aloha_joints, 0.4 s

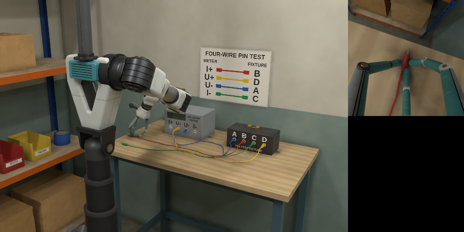R joints 62 -1 -78 49 -99 60 -126, 567 265 12, 0 47 -88, 98 -17 -9, 14, tips 0 -15 200, 13 7 200, -8 6 197. Torso joints 462. Base. Camera -990 -990 716, 81 51 -28, 53 -85 0
[1.090, -0.026, -1.361, 0.856, -1.728, 1.056, -2.194, 0.08, 0.000, -0.015, 0.200, 0.013, 0.007, 0.200, -0.008, 0.006, 0.197, 0.462, 0.000, 0.000, 0.000]

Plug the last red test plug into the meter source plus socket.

[1.083, -0.034, -1.363, 0.839, -1.729, 1.049, -2.204, 0.05, 0.000, -0.015, 0.200, 0.005, 0.003, 0.200, -0.011, 0.006, 0.200, 0.462, 0.000, 0.000, 0.000]
